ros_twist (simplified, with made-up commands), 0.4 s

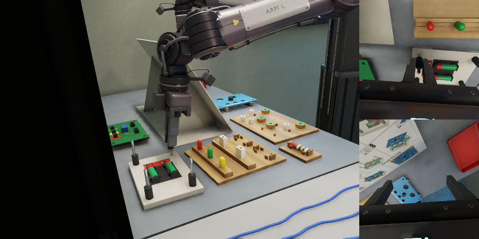R 429 -111 212, 0 0 -100, 0 -100 0, 110. L 439 375 56, 15 7 -99, -43 90 0, 13. Base. Camera 334 938 322, 13 -93 -36, -99 -10 -9

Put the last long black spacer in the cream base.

right_twist: {linear: {x: -0.001, y: 0.000, z: 0.000}, angular: {x: 0.00, y: 0.00, z: 0.00}}
right_gripper: {position: 0.110}
left_twist: {linear: {x: 0.000, y: -0.001, z: -0.047}, angular: {x: 0.00, y: 0.00, z: 0.00}}
left_gripper: {position: 0.000}
cmd_vel: {linear: {x: 0.000, y: 0.000}, angular: {z: 0.000}}
